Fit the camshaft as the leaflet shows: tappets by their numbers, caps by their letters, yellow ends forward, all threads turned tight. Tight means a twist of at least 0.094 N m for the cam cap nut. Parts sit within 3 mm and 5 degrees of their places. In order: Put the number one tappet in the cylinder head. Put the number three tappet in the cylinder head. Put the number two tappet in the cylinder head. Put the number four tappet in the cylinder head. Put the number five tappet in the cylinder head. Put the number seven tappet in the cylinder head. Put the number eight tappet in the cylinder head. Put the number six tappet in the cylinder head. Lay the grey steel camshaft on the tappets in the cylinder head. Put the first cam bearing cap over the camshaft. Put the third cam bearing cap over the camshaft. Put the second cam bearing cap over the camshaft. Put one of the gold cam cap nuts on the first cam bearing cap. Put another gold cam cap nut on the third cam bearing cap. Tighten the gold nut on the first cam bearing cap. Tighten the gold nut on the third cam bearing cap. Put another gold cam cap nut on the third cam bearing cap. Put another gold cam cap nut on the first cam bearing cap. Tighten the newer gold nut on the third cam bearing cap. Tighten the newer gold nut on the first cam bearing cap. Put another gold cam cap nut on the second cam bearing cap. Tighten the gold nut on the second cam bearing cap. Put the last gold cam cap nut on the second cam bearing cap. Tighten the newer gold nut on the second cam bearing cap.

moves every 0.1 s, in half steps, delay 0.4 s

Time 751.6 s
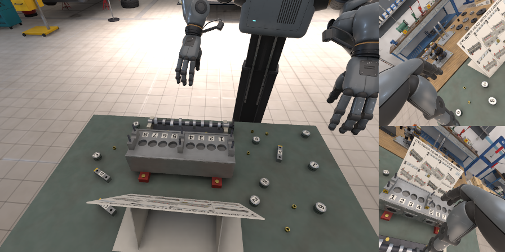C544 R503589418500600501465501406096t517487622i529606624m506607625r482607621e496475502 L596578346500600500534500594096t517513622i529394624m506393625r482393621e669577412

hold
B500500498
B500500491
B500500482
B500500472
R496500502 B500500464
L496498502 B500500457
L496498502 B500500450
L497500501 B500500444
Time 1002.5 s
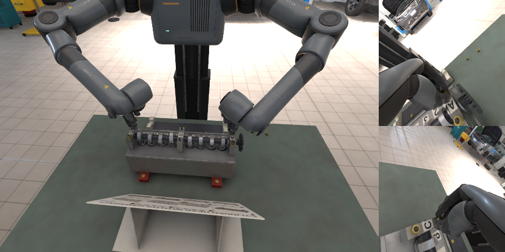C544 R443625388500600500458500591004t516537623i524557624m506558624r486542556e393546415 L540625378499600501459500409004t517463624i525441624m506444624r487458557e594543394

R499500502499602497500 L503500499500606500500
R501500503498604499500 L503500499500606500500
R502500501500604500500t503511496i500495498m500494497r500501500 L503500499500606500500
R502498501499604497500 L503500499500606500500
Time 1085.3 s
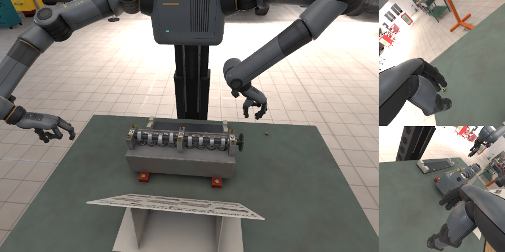C544 R375628374501600500597499525072t517502624i528591625m506591625r487540567e379547438 L568630405500600500400500505026t517474624i525432625m506432624r487460567e599519397

L548590521500470500500
L528586512500474500500
L513570505500480500500
L505550503500484500500
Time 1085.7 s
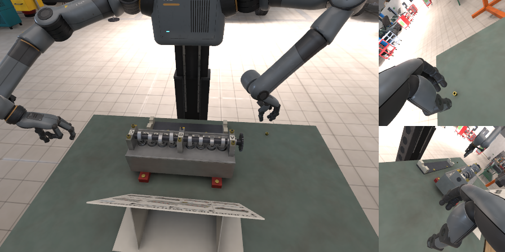C544 R375627374500600500597500525072t517502624i528591625m506591625r487540567e378548438 L589644414500600500402500478026t517474624i525432625m506432624r487460567e613526411

L502526501
hold
hold
hold
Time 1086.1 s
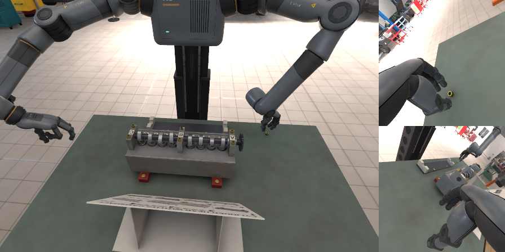C544 R375628374500600500597500525072t517502624i528591625m506591625r487540567e378548438 L594661416500600500408500461026t517474624i525432625m506432624r487460567e611537409

hold
L509508505500474500500
L517516507500450500500
L517524507500448500500
L513530505500456500500
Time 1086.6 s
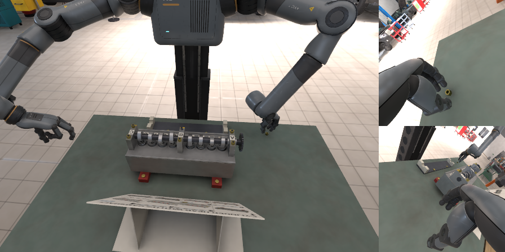C544 R375628374500600500597500525072t517502624i528591625m506591625r487540567e378548438 L594663416500600500409500459026t517474624i525432625m506432624r487460567e610540409

L505528503500474500500
L502522501
L500512500
L499506502
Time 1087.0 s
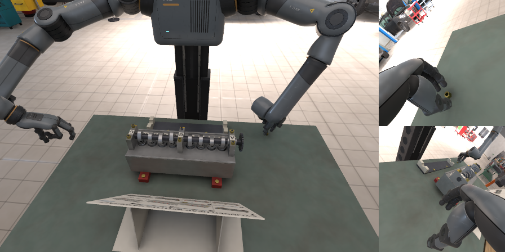C544 R375627374500600500597500525072t517502624i528591625m506591625r487540567e378548438 L597668418500600500427500432026t517474624i525432625m506432624r487460567e612542411

Lt499500500
hold
Lt499497500i500503500m500502500
L502504501t499495500i499505500m500505500
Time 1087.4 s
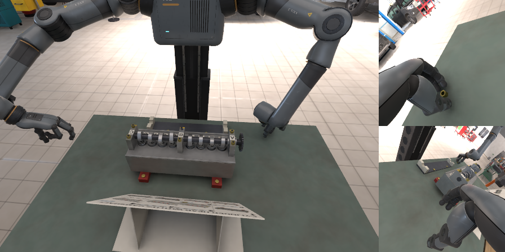C544 R375628374501600500597500525072t517502624i528591625m506591625r487540567e378548438 L598671418500600500432500426025t518474624i525432625m506432624r487460567e612545412

L502502501i499505500
L502500504t499494500i499506500m500505500
Lt500494500i499506500m500505500
Lt500494500i499506500m500505500
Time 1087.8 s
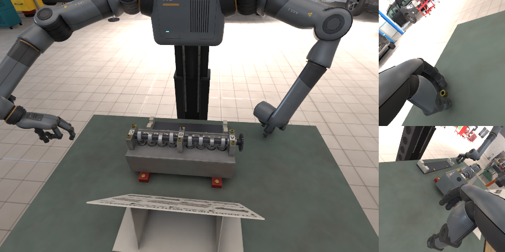C544 R375628374500600500597500525072t517502624i528591625m506591625r487540567e378548438 L598671418500600499432500426022t517473624i525435625m506434624r487460567e612545412

Lt500493499i499506499m500505500
Lt500493499i499506499m500505500
Lt500496499i500502500m500501500
Lt501491497i500503499m500502498r500500499
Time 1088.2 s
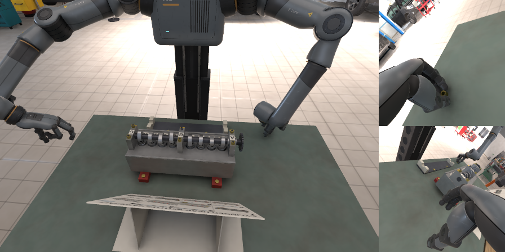C544 R375628374500600500597500525072t517502624i528591625m506591625r487540567e378548438 L598671418500600500432500427011t517468624i525441625m506440624r487460567e612545412

Lt501487496i500505498m500504497r500500497
Lt502487495i500506497m500505497
Lt501488496r500500497
Lm500506498r500500497
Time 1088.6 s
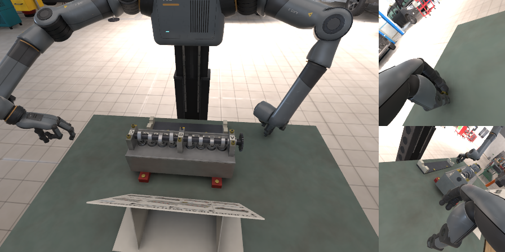C544 R375628374500600500597500525072t517502624i528591625m506591625r487540567e378548438 L598671418500600500432500427006t516466624i524444625m506442625r487460567e612545412

L498496499500498500500r500500497
L492478498500492500500
L481458493500482500500t502489497r500500497
L452448483499460502500
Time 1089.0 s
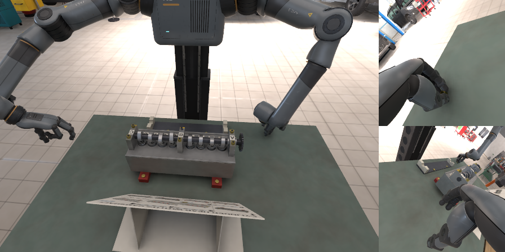C544 R375627374500600500597500525072t517502624i528591625m506591625r487540567e378548438 L598671418500600500432500427004t516464623i524444624m506442624r487460563e612545412

L422446475500438500500e500478496
L404448469500426500500r500499498
L396450464500422500500
L396450464500422500500
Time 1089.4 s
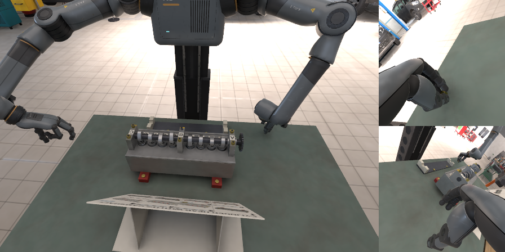C544 R375627374500600500597500525072t517502624i528591625m506591625r487540567e378548438 L592663416500600500445500416004t516464623i524444624m506442625r487460559e614541413

L396450464499422502500r500499499
L397452467499420502500
L397452467501420503500
L396452464499420502500
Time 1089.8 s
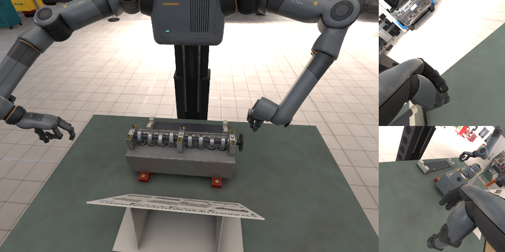C544 R375628374500600500597500525072t517502624i528591625m506591625r487540567e379547438 L573653410501600500492500400004t517464624i524444624m506442624r487459557e613539412

L393452465500420500500
L393452465500420500500e497490493
L393452465499420502500e492482486
L393452465499420502500e487480478
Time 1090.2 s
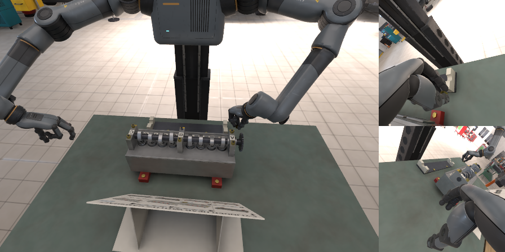C544 R375627374500600500597500525072t517502624i528591625m506591625r487540567e379547438 L551642403500600500550500413004t517464624i524444624m506442624r487458557e614537413

L399454466499424502500
L417462472499438502500
L438472479499452502500
L446478485497460501500
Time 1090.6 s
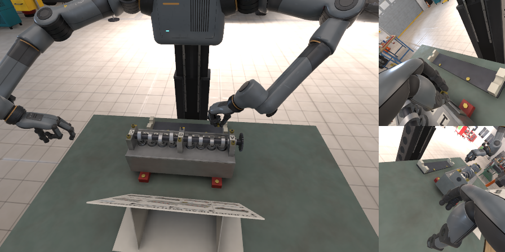C544 R375628374500600500597500525072t517502624i528591625m506591625r487540567e378547438 L525630394501600500593499464004t517464624i524444624m506442624r487458557e612534409

L445478486499462502500e427424438
L447482494501470503500e388392429
L469488493502480501500e357370443
L485490491501484498500e372390468
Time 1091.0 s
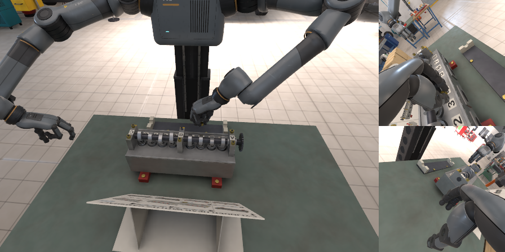C544 R375628374500600500597500525072t517502624i528591625m506591625r487540567e378548438 L511624389501600500600499499004t517464624i524444624m506442624r487458557e606529403

L489488484499482497500
L488492486498482499500e438462496
L486492489497484501500e464482497
L483492493500486500500e478492498
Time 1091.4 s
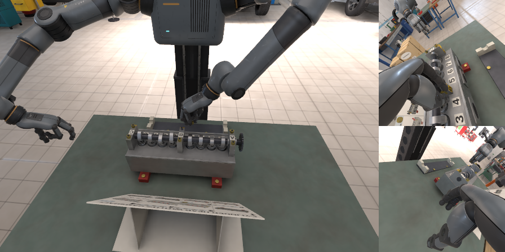C544 R375628374501600500597500525072t517502624i528591625m506591625r487540567e378547438 L501620388499600501598500520004t517464624i524444624m506442624r487458557e577502389

L479494492500484500500e480496498
L470500492500480500500m500506496r500499500e471500494
L470504492498478499500e460500493
L482504494498486499500e473500495
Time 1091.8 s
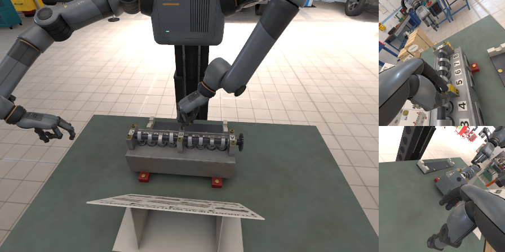C544 R375627374500600500597500525072t517502624i528591625m506591625r487540567e378547438 L498619386500600500595500531004t517464624i524444624m506442624r487458557e568497388

Le492502498
hold
hold
L497504501
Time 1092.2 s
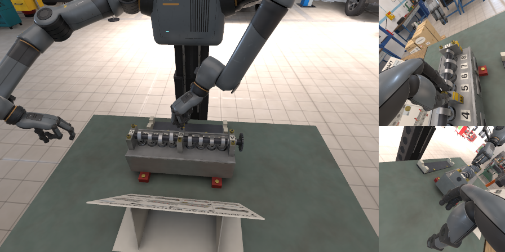C544 R375628374500600500597500525072t517502624i528591625m506591625r487540567e378547438 L492619384501600500590499544004t517464624i524444624m506443623r486457557e562496387

L495508501
L495508501e508514495
L497508501
L502508501
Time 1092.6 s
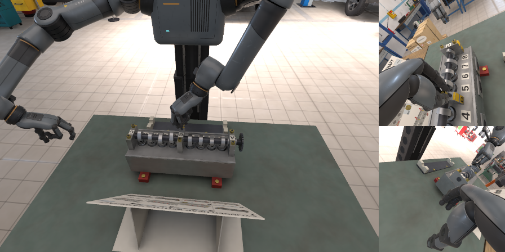C544 R375627374500600500597500525072t517502624i528591625m506591625r487540567e379547438 L492619384500600500589500545004t517464624i524444624m506443623r486457557e560497387

L502506501e514514496
L502506501e518518497
L500508500e509514496
Le504508498
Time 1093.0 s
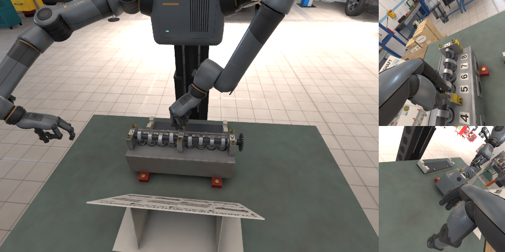C544 R375628374500600500597500525072t517502624i528591625m506591625r487540567e379547438 L491621384501600500589499545004t517464624i524444624m506443623r486457557e561499386

hold
hold
hold
L502502501
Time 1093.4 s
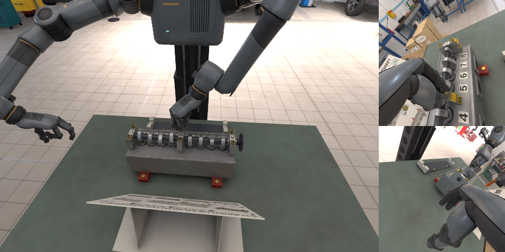C544 R375627374500600500597500525072t517502624i528591625m506591625r487540567e378547438 L491623384501600500590500545004t517464624i524444624m506443623r486457557e563502385

L502504501
L500504500e513512498
L500504500e515514498
L502502501502506501500m500505498e514510499
L502502501500514500500
L501502503500522500500
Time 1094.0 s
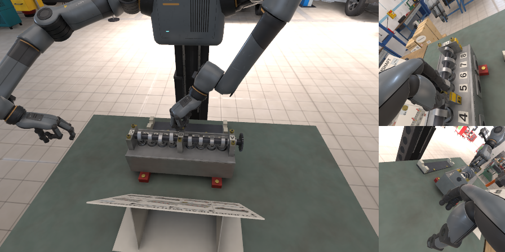C544 R375628374500600500597500525072t517502624i528591625m506591625r487540567e378547438 L491623384500600500589500545004t517464624i524444624m506443623r486457557e564503385

L499502502502532501500
L497502505502562501500
L498502503502592501500
L503502499500604500500t502487496i500503500
